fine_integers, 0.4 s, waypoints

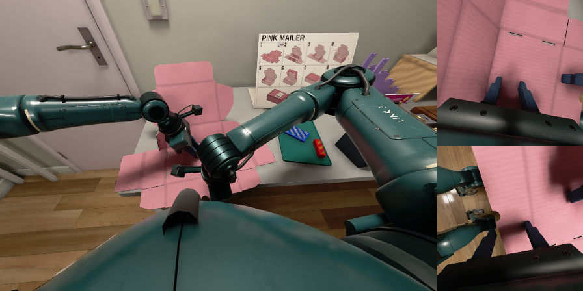R 285 -38 10, 15 1 -99, 99 4 16, 60. L 436 5 18, 1 -40 -92, -100 -3 0, 36. Base. Head -10 49. Camera 103 -14 419, 64 -12 -76, -18 -98 0
28492,-3808,973,21037,21859,1785,6015,43643,498,1755,20262,-19735,4224,3597,0,0,0,-1822,8625

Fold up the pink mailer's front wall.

29996,-3864,2037,21323,22359,2425,6024,43669,563,369,20342,-19775,4067,3600,-7,-2,-1,-1817,8620
